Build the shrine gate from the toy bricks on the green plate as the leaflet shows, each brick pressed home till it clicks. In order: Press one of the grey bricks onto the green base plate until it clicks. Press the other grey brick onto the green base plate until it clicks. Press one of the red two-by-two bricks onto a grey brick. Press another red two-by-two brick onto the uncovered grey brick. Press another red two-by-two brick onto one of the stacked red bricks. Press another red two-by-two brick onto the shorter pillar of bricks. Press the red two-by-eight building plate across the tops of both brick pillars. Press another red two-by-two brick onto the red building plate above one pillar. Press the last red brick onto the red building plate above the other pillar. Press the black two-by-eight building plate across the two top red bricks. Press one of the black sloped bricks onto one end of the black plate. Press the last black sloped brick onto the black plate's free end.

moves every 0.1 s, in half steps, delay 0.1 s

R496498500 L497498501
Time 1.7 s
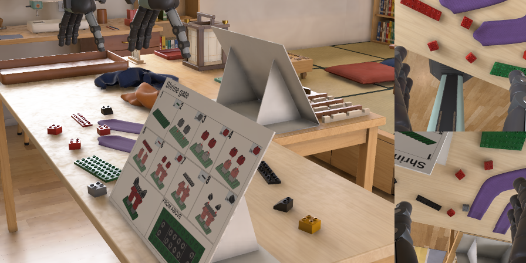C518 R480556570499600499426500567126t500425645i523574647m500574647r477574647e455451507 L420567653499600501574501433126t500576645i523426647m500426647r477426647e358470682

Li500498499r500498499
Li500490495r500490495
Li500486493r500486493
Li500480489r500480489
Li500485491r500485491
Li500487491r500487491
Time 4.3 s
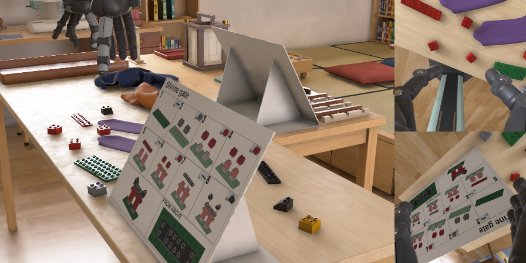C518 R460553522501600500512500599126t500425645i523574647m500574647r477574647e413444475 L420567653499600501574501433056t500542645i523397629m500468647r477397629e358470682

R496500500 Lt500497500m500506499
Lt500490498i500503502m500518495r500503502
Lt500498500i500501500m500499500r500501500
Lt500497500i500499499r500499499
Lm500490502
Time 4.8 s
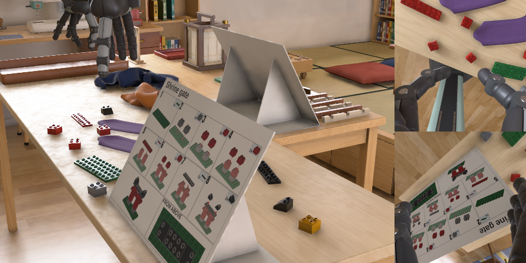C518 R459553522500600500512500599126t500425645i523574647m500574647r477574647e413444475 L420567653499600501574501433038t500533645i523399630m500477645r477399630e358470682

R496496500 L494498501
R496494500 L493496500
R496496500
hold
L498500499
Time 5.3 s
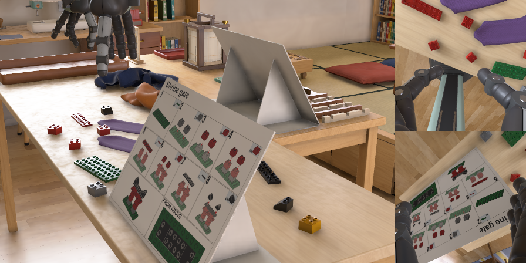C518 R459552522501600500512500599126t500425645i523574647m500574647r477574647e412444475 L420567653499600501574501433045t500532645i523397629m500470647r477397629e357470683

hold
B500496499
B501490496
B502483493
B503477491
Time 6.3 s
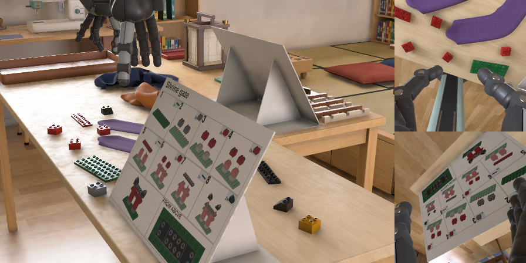C518 R474552502501600500517500598126t500425645i523574647m500574647r477574647e423444459 L442567635499600501570501429045t500532645i523397629m500470647r477397629e379470669

L497498501 B505445478
B505443478
B505440477
B505440477
B505438476
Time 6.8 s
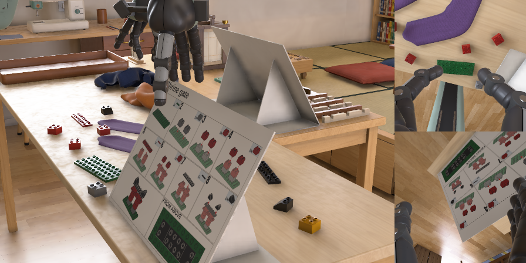C518 R492553471500600500526500597126t500425645i523574647m500574647r477574647e438444434 L472567606499600501564501423045t500532645i523397629m500470647r477397629e411470647

B505438476
B505441476
B506442477
B506444478
B505448480
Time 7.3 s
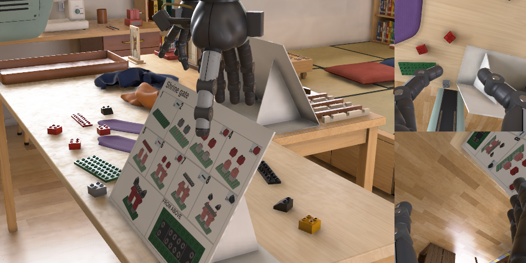C518 R509553436500600500534500594126t500425645i523574647m500574647r477574647e451444404 L501567573499600501557501418045t500532645i523397629m500470647r477397629e444470619

B504452481
B504456483
B504461485
B503467487
B502474490
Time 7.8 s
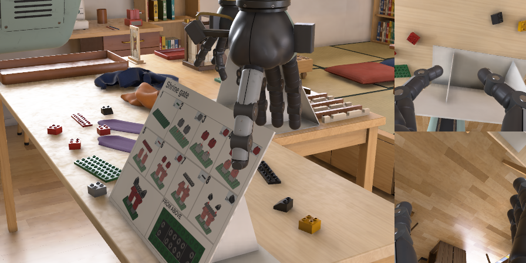C518 R519553410500600500540500591126t500425645i523574647m500574647r477574647e460444381 L520567547499600501551501414045t500532645i523397629m500470647r477397629e467470595

B502480492
B502487495
B501493497
hold
hold
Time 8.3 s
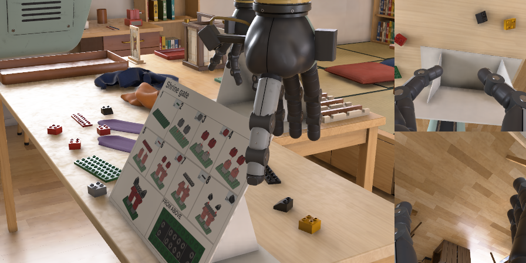C518 R522553401500600500542500591126t500425645i523574647m500574647r477574647e463444372 L526567538500600501549501413045t500532645i523397629m500470647r477397629e476470586

L495506511500490500500e499494497
L494514525500478500500e494492506
L492522538500464500500e489508524
L489530550500454500500e486524536
L486544574500450500500e480536549
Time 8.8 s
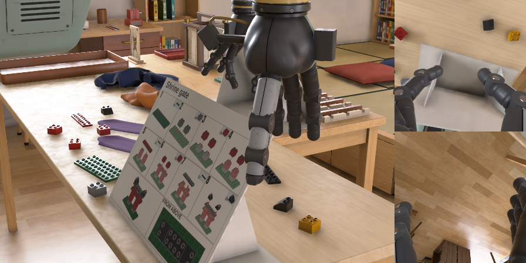C518 R522553401500600500542500591126t500425645i523574647m500574647r477574647e463444371 L525571544499600501566501425045t500532645i523397629m500470647r477397629e474470588

L482556591498448499500e472544558
L483560596498448499500e468542558
L482560595500448500500
L483558596501448498500
L482560595501448498500
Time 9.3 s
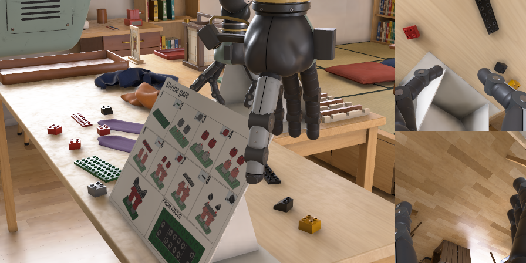C518 R522552402500600500542500591126t500425645i523574647m500574647r477574647e463444371 L520587569499600500594501466045t500532645i523397629m500470647r477397629e466481603

L482560595500448500500e462554544
L482560598500446500500
L482560598500446500500
L481562597501448498500
L482560598501448498500
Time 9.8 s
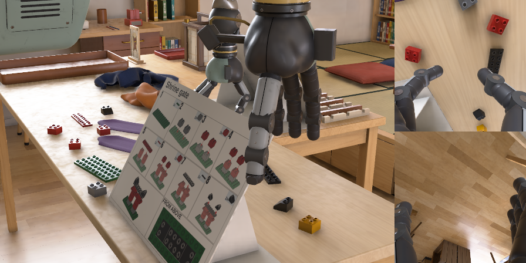C518 R522553402500600500542500591126t500425645i523574647m500574647r477574647e463444371 L516604595499600500599501515045t500532645i523397629m500470647r477397629e456494614

L483558593500448500500
L487546572500450500500
L489530550501456498500
L494518532501468498500
L495510518501478498500
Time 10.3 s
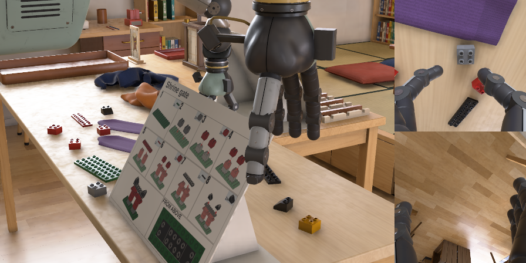C518 R522552402500600500542500591126t500425645i523574647m500574647r477574647e463444371 L512616615500600500582500557045t500532645i523397629m500470647r477397629e450504618

L497504508501488498500
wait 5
L498498499
hold
hold
L498498499
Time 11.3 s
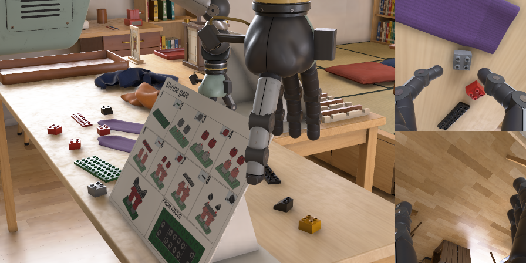C518 R522553402500600500542500591126t500425645i523574647m500574647r477574647e463444371 L512618617500600500578500563045t500532645i523397629m500470647r477397629e449506618

hold
L498500499
L501512498
L505524496500502500500
L508532495
L508534495500502500500t500498500m500502500
L505534496i500501501m500503500r500501501
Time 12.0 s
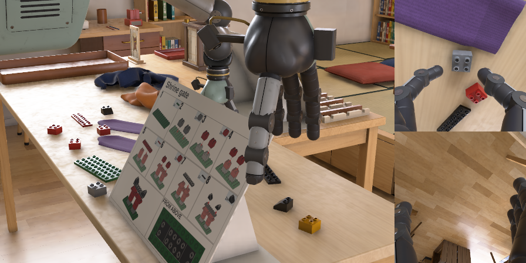C518 R522552402500600500542500591126t500425645i523574647m500574647r477574647e463444371 L513622616500600500578500562045t500532645i523397629m500470647r477397629e451509615

L501532498t500493499i500504504m500511498r500504504
L498524499t500498500i500501500m500502500r500501500
L497516501t500497499m500504499
L497506501500500500500t500491498i500502501m500512497r500502501
Lt500499500i500498499m500501500r500498499
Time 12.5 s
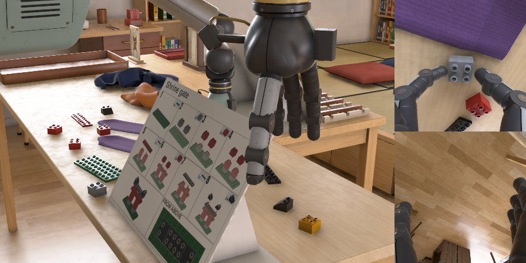C518 R522553402500600500542500591126t500425645i523574647m500574647r477574647e463444371 L514630615500600500579500562035t500528645i523399631m500475646r477399631e454514612

Lt500495499i500500501m500507499r500500501
Lt500499500i500499499m500502500r500499499
Lt500490498i500503502m500515496r500503502
Lt500483495i500505504m500525490r500505504
Lt500480493i500506504m500528487r500506504
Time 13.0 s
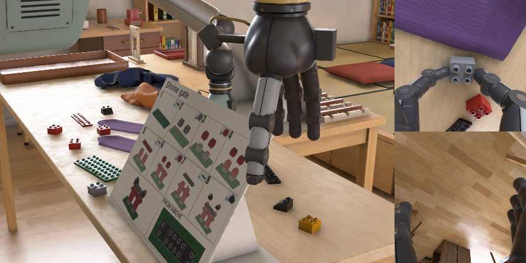C518 R522553402500600500542500591126t500425645i523574647m500574647r477574647e463444371 L514630615500600500579500562028t500526644i523401632m500480645r477401632e454514612

Lt500479493i500505504m500529487r500505504
Li500503502r500503502
Li500501501r500501501
Li500501501r500501501
Li500502501m500529486r500502501
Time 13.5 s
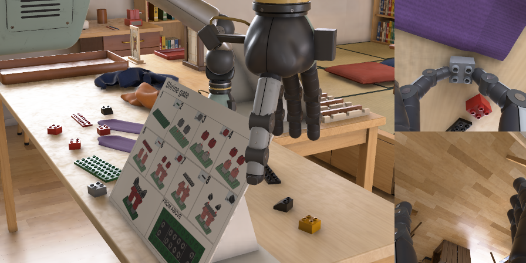C518 R522553402500600500542500591126t500425645i523574647m500574647r477574647e463444371 L514630615500600500579500562025t500524644i523410639m500481645r477410639e454514612

hold
L496490500
L490482501
L477478502
L460476500
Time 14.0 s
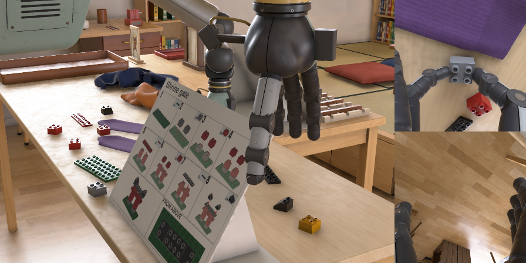C518 R522553402500600500542500591126t500425645i523574647m500574647r477574647e463444371 L514628615500600500579500562025t500524644i523416643m500481645r477416643e453513613

L436480499
L415486500e435478546
L393492500497498501500e416480549
L380496499e404486545
L373496494e396484540
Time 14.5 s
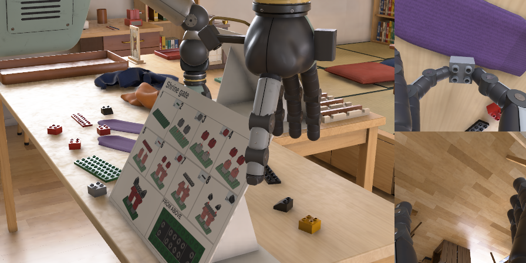C518 R522553402500600500542500591126t500425645i523574647m500574647r477574647e463444371 L495624615500600500578500562025t500524644i523417643m500481645r477417643e436508625

L374496485
L379496470499498502500
L382496458
L385496445
L389498440497498501500
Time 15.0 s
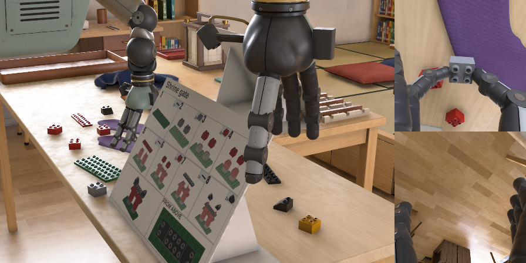C518 R522552402501600500542500591126t500425645i523574647m500574647r477574647e463444371 L461623608499600499578501563025t500524644i523417643m500481645r477417643e408505632

L403498444e432498499
L417500451e447498497
L440502464e463498498
L457506475499498502500e469508497
L474506485
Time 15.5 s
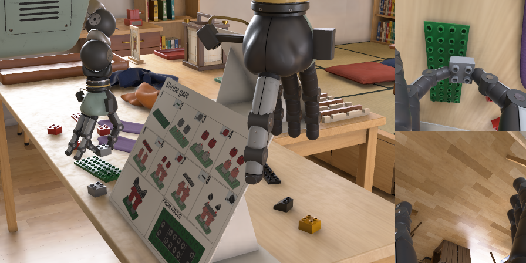C518 R522552402501600500542500591126t500425645i523574647m500574647r477574647e463444371 L437623594499600498577502564025t500524644i523417643m500481645r477417643e391505632

L482506491
L489506495
L495506497
L498502499
hold
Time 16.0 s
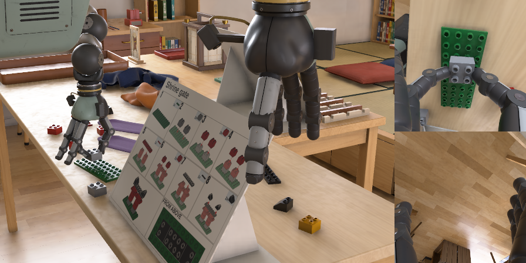C518 R522552402500600500542500591126t500425645i523574647m500574647r477574647e463444371 L433625592499600498577503564025t500524644i523417643m500481645r477417643e388507631

hold
L498502499501502498500
L496508500501504498500
L496508500
L498506499501502498500
L498506499
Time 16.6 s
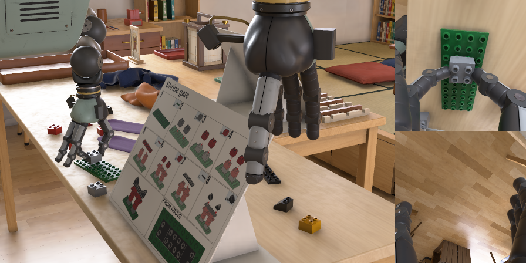C518 R522552402501600500542500591126t500425645i523574647m500574647r477574647e463444371 L432627592499600498578502563025t500524644i523417643m500481645r477417643e388507631

L498506499
hold
L498502499
L498506499
L498512499
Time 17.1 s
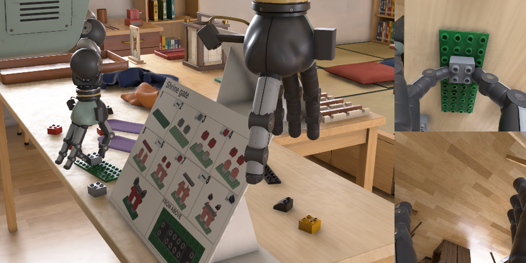C518 R522552402501600500542500591126t500425645i523574647m500574647r477574647e463444371 L432628592500600499578501562025t500524644i523417643m500481645r477417643e389508631

L497514501
L497516501
hold
hold
hold
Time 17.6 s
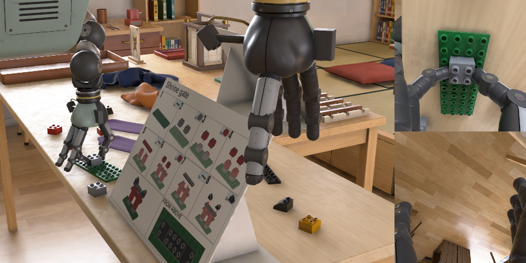C518 R522553402501600500542500591126t500425645i523574647m500574647r477574647e463444371 L432629592500600499578501562025t500523644i523417643m500481645r477417643e389508631

L497504501t500490497i500497498m500515495r500497498
L497498501t500501500i500499500m500501500r500499500
L497496501m500500501
Lm500500499
L498498499t500500499m500500499
Lt500501500m500499500
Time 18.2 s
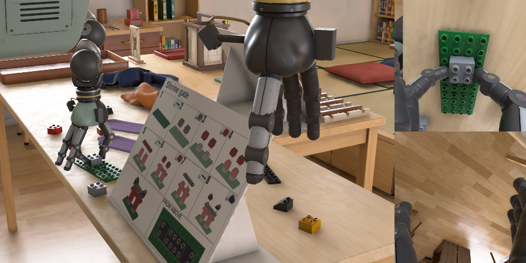C518 R522552402500600500542500591126t500425645i523574647m500574647r477574647e463445371 L432629592500600499578501562030t500526644i523416643m500478645r477416643e388508631

Lt500505500i500496497m500494500r500496497
Lt500508501i500489493m500491501r500489493
Lt500507501i500486490r500486490
Lt500503501i500487490m500496501r500487490
L498498499t500501500i500491493r500491493
L498490499i500494495r500494495
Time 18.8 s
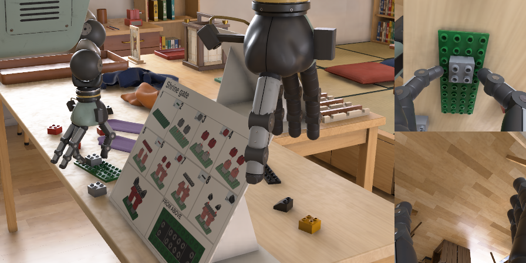C518 R522552402501600500542500591126t500425645i523574647m500574647r477574647e463444371 L432629592500600499578501562044t500532645i523404635m500470646r477404635e389508631

L499482497
L501476491
L500470481i500499499r500499499
L502466463
L507464445i500498498
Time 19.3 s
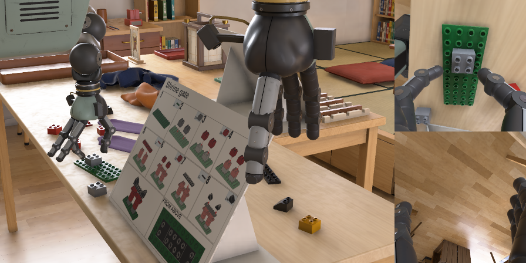C518 R522552402501600500542500591126t500425645i523574647m500574647r477574647e463444371 L433624589500600498578501562045t500532645i523399631m500470646r477399631e388507631

L511472424502498501500r500498498
L512482403
L512492396
L514496397
L510498418500498500500e621540464
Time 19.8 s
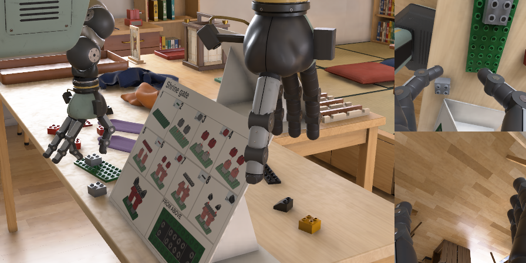C518 R522552402501600500542500591126t500425645i523574647m500574647r477574647e463444371 L436617568500600499578501563045t500532645i523399631m500470646r477399631e409514630

L505498444
L502498463
L499500476
L499500487
hold
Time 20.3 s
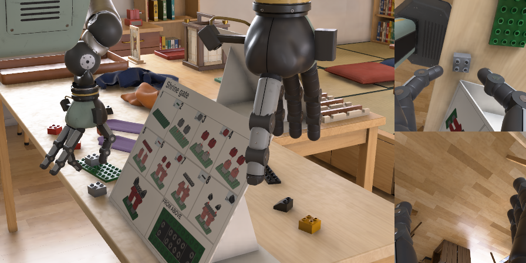C518 R522553402500600500542500591126t500425645i523574647m500574647r477574647e463444371 L439617553500600500577500564045t500532645i523399631m500470646r477399631e431522623

hold
hold
L497500501501500498500
L499502502
L504512498
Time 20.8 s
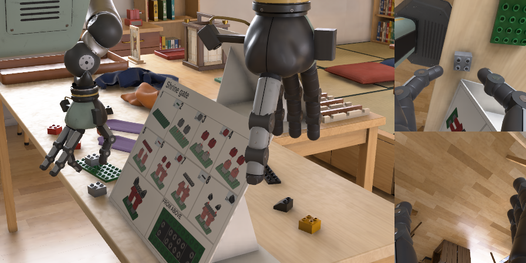C518 R522552402500600500542500591126t500425645i523574647m500574647r477574647e463444371 L439617552500600500577500564045t500532645i523399631m500470646r477399631e432522622

L509524494500502500500
L512532493500504500500
L512538493500506500500t500498500i500498498m500502500r500498498
L508538495m500503500
L504534498t500493499i500501500m500510498r500501500
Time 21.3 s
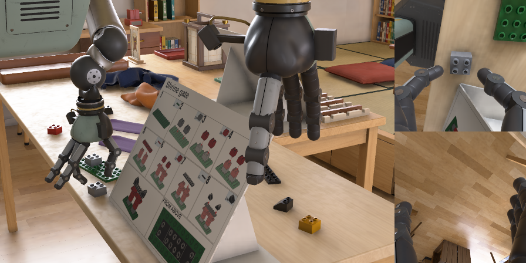C518 R522553402500600500542500591126t500425645i523574647m500574647r477574647e463444371 L442625551500600500579500561043t500532645i523399631m500471646r477399631e433526620

L498526499t500498500i500498498m500502500r500498498
L497516501t500497500m500504500
Lt500491498i500498498m500512497r500498498
Lt500499500i500496496m500501500r500496496
Li500497498m500497501r500497498
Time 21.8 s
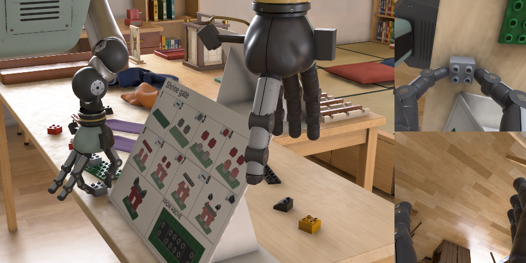C518 R522552402500600500542500591126t500425645i523574647m500574647r477574647e463444371 L442630551500600500579500561028t500526644i523402633m500480645r477402633e431530619

Lt500494499m500508498
Lt500486496i500500499m500521492r500500499
Lt500479493i500505504m500531487r500505504
Li500506505m500528488r500506505
Lt500479492i500506505m500528487r500506505
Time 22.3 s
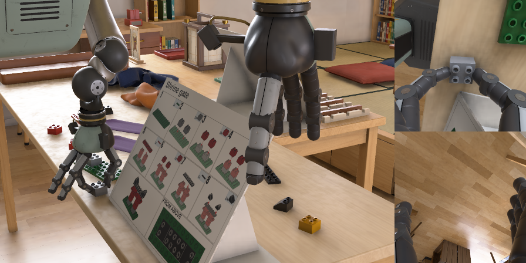C518 R522553402500600500542500591126t500425645i523574647m500574647r477574647e463444371 L442630551500600500579500561026t500524644i523403633m500481645r477403633e431529619

Li500507505r500507505
Li500507505r500507505
Li500507504r500507504
Li500506504r500506503
L497496501
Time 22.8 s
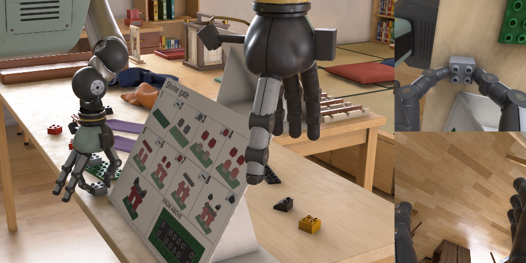C518 R522553402500600500542500591126t500425645i523574647m500574647r477574647e463444371 L442630551500600500579500561025t500524644i523413641m500481645r477413641e431529619

L498486503i500504502r500505503
L499478513i500502501r500506503
L498476525
L498480544i500502501e464462529
L500486567r500503501e440452538
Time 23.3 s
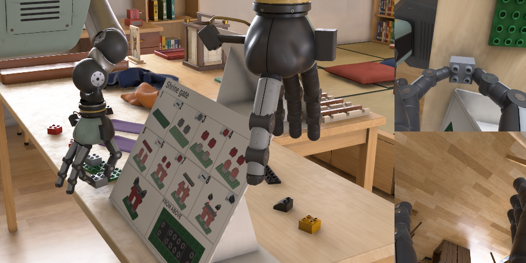C518 R522553402500600500542500591126t500425645i523574647m500574647r477574647e463444371 L442626555500600500579500561025t500524644i523416643m500481645r477420644e429526622

L500490581
L499494583
L498498573501498498500
L499502554
L500504538
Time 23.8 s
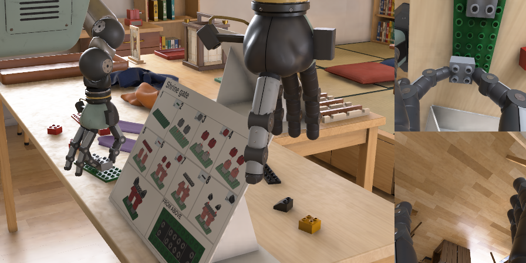C518 R522552402501600500542500591126t500425645i523574647m500574647r477574647e463444371 L442624575500600500579500562025t500524644i523418644m500481645r477423645e410515630

L501508520
L499510509
L498508503
L497504501
hold
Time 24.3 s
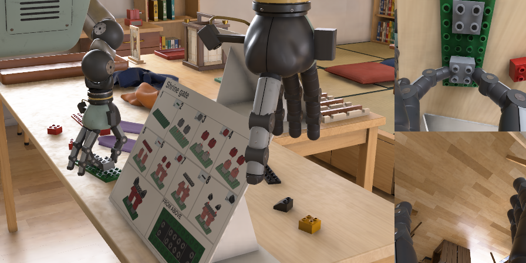C518 R522552402500600500542500591126t500425645i523574647m500574647r477574647e463444371 L442626579500600500579500562025t500524644i523418644m500481645r477423645e406513631

L498500499
hold
hold
L502502501498498503500
L503506502496496507500
hold
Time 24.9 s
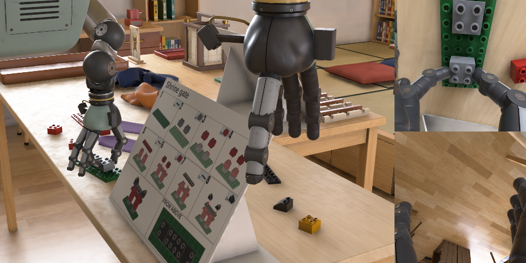C518 R522552402501600500542500591126t500425645i523574647m500574647r477574647e463444371 L442627579498600499578502563025t500524644i523418644m500481645r477423645e406514630

L499504502501498503500
L497504501499500502500
L498504499
L497506501500500500500
L497512501
